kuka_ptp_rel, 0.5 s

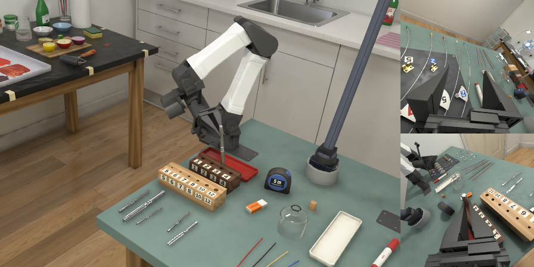R joints -35 -17 146 78 26 72, 247 -223 158, 35 85 -40, 87 -45 -18, 9. L joints -70 6 144 70 20 71, 276 382 121, 80 -53 -27, -43 -83 37, 75. Camera 1109 303 736, -71 -49 -50, -61 79 9

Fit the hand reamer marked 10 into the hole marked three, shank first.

R: PTP_REL {A1 0.00, A2 2.77, A3 1.11, A4 -3.46, A5 -0.68, A6 -0.03}
R: GRIP(0.0)
